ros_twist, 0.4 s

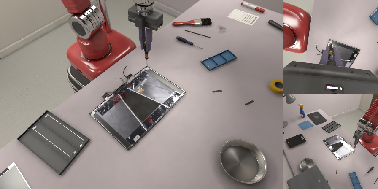R 342 62 142, 1 -4 -100, 99 14 0, 17. Camera 797 -412 720, -43 39 -82, 74 67 -6

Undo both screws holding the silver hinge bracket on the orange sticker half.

twist: {linear: {x: -0.003, y: 0.000, z: -0.004}, angular: {x: 0.00, y: 0.00, z: -1.79}}
gripper: {position: 0.008}
